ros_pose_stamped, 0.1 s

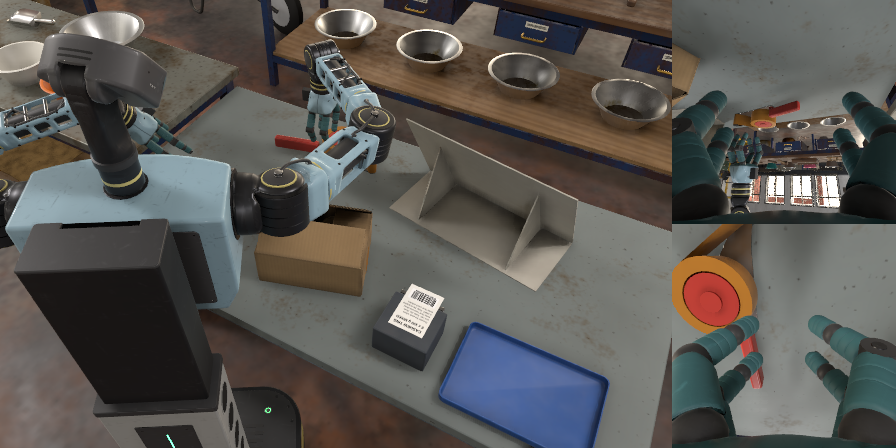R 580 -320 923, 0 0 -100, -93 37 0, 40, tips 19 -28 131, 19 28 131, -19 28 131, -19 -28 131. L 457 45 1001, 34 -45 -82, 80 61 0, 96, tips 19 56 131, 19 -55 131, -19 -56 131, -19 55 131. Base. Camera -607 -306 1839, 68 -2 -73, -5 -100 -1
right_pose: {position: {x: 0.5798, y: -0.3201, z: 0.9226}, orientation: {x: -0.559, y: 0.829, z: 0.002, w: 0.001}}
right_gripper: {position: 0.0397}
right_thumb: {thumb_x: 0.0187, thumb_y: -0.0280, thumb_z: 0.1306}
right_index: {index_x: 0.0186, index_y: 0.0279, index_z: 0.1308}
right_middle: {middle_x: -0.0186, middle_y: 0.0278, middle_z: 0.1309}
right_ring: {ring_x: -0.0186, ring_y: -0.0279, ring_z: 0.1308}
left_pose: {position: {x: 0.4567, y: 0.0447, z: 1.0009}, orientation: {x: 0.424, y: 0.855, z: -0.131, w: 0.267}}
left_gripper: {position: 0.0955}
left_thumb: {thumb_x: 0.0188, thumb_y: 0.0563, thumb_z: 0.1309}
left_index: {index_x: 0.0186, index_y: -0.0555, index_z: 0.1314}
left_middle: {middle_x: -0.0186, middle_y: -0.0561, middle_z: 0.1314}
left_ring: {ring_x: -0.0186, ring_y: 0.0555, ring_z: 0.1311}
base: {forward: 0.0000, left: 0.0000, turn_left: 0.000}

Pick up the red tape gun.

right_pose: {position: {x: 0.5796, y: -0.3186, z: 0.9233}, orientation: {x: -0.559, y: 0.829, z: 0.001, w: 0.000}}
right_gripper: {position: 0.0396}
right_index: {index_x: 0.0186, index_y: 0.0282, index_z: 0.1309}
right_middle: {middle_x: -0.0186, middle_y: 0.0279, middle_z: 0.1308}
right_ring: {ring_x: -0.0186, ring_y: -0.0280, ring_z: 0.1307}
left_pose: {position: {x: 0.4564, y: 0.0464, z: 1.0010}, orientation: {x: 0.424, y: 0.855, z: -0.132, w: 0.267}}
left_gripper: {position: 0.0957}
left_thumb: {thumb_x: 0.0188, thumb_y: 0.0560, thumb_z: 0.1316}
left_index: {index_x: 0.0186, index_y: -0.0559, index_z: 0.1313}
left_middle: {middle_x: -0.0186, middle_y: -0.0563, middle_z: 0.1314}
left_ring: {ring_x: -0.0186, ring_y: 0.0558, ring_z: 0.1311}
base: {forward: 0.0370, left: 0.0051, turn_left: 0.036}
